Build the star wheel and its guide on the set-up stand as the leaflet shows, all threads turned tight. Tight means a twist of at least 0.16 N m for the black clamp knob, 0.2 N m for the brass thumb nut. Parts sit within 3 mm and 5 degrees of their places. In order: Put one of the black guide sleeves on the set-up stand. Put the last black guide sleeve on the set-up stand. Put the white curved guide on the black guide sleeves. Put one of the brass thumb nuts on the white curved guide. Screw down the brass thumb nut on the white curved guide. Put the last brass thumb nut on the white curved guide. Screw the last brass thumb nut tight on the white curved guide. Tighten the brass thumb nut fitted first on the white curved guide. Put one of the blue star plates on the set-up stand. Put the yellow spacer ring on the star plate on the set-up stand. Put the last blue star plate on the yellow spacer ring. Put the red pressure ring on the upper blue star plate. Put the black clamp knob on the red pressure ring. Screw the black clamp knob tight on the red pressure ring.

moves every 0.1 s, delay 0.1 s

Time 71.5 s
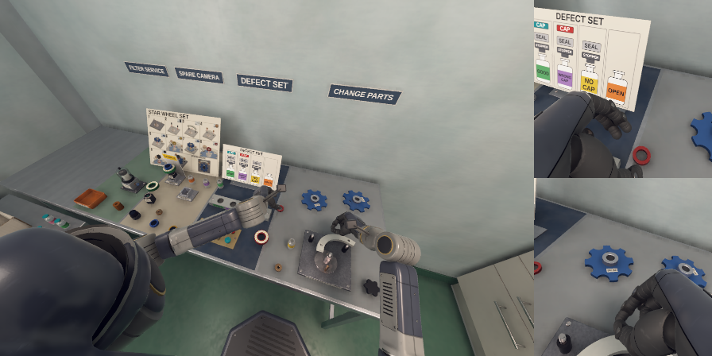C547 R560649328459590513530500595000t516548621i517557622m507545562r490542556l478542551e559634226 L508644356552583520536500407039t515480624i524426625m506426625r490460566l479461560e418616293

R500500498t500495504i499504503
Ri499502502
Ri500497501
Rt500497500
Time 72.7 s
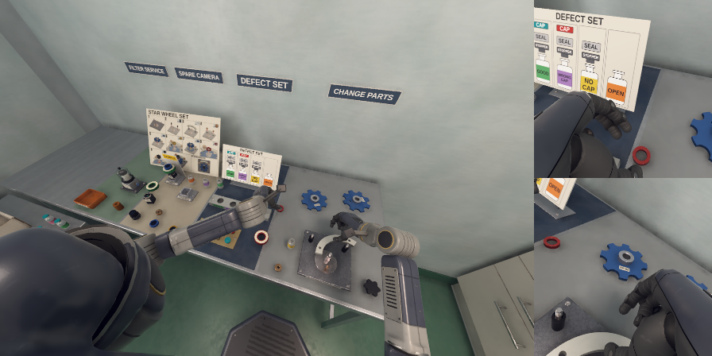C547 R561653328474596504500496600023t515520624i515573625m506543574r490540566l479539560e565633228 L508644356552583521536500407039t515480624i524426625m506426625r490460566l479461560e418616293

R501508499501486492500
R501513499501489493500
R500516499501493495500
R500517499
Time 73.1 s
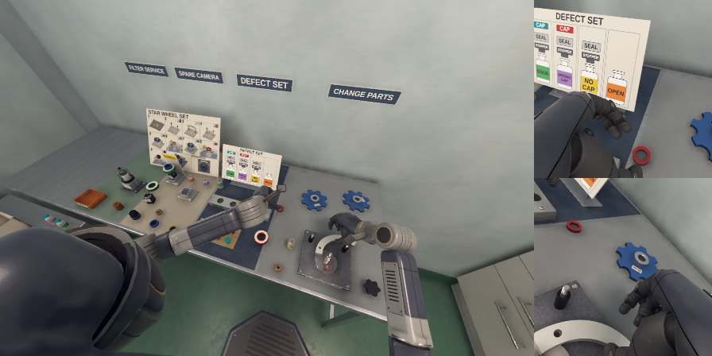C547 R562657327486599500478497598023t515520624i515573626m506543574r490540566l479539560e568632230 L507644356552583520536500407039t515480624i524426625m506426625r490460566l479461560e418616293

R500516499500499500500
R500513499
R500508499
hold
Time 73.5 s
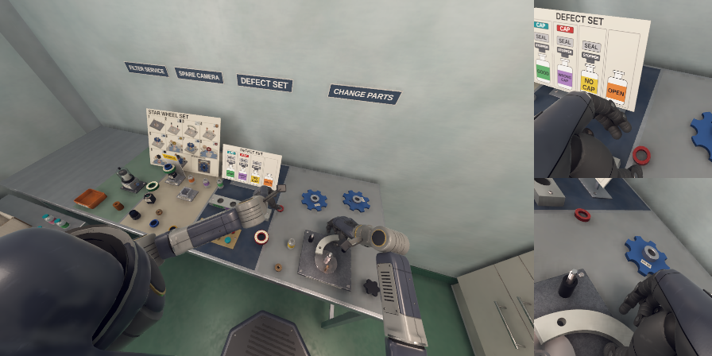C547 R562664328487599499475497597023t515520624i515573626m506543574r490540566l479539560e567632229 L508644356552583521536500407039t515480624i524426625m506426625r490460566l479461560e418616293

R500500499
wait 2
R500500499
R500501499500500499500
R500502499
R499502498
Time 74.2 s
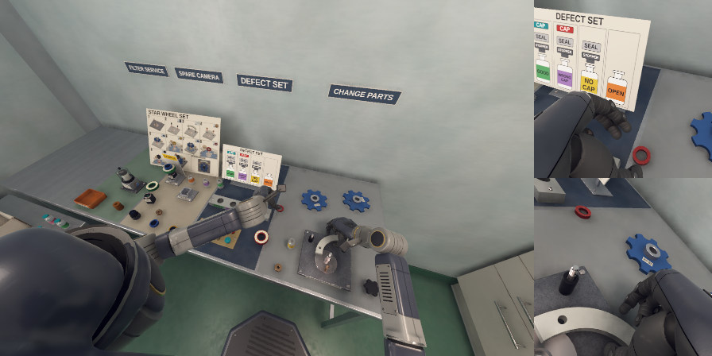C547 R563665328488599499475498597023t515520624i515573626m506543574r490540566l479539560e566633229 L508644356552583521536500407039t515480624i524426625m506426625r490460566l479461560e418616293

hold
R500502499
hold
R500500499t501500500
hold
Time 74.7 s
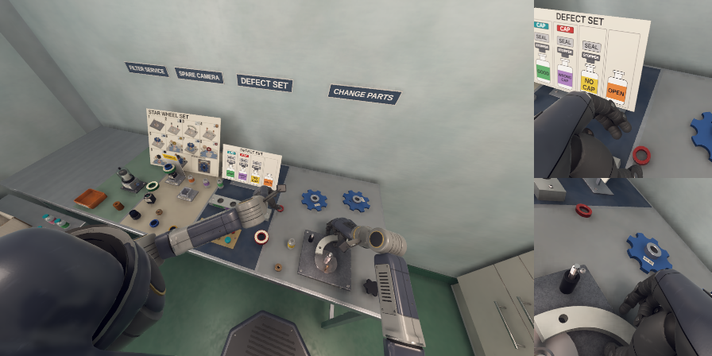C547 R563665328488599499475498597023t514520624i515573626m506543574r490540566l479539560e566633229 L508644356552583521536500407039t515480624i524426625m506426625r490460566l479461560e418616293

hold
hold
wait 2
R499500499499500500500t501501501i500498500
R499500500498500500500t501504500i500495500
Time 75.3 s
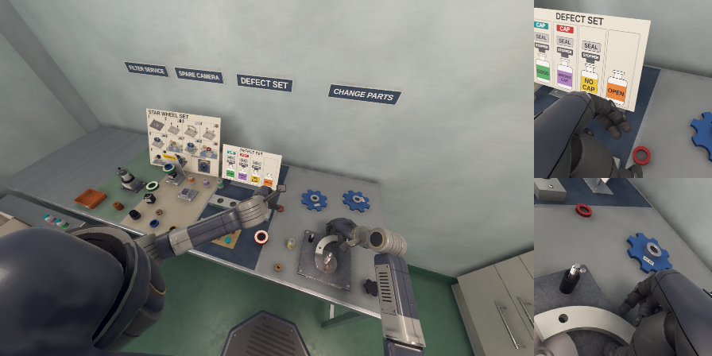C547 R563665328488599499475498597023t515520624i515573626m506543574r490540566l479539560e566633229 L508644356552583521536500407039t515480624i524426625m506426625r490460566l479461560e418616293

Rt500505500i500495500
Rt500506500i500495500
Ri500495500
Rt500504500i500494500
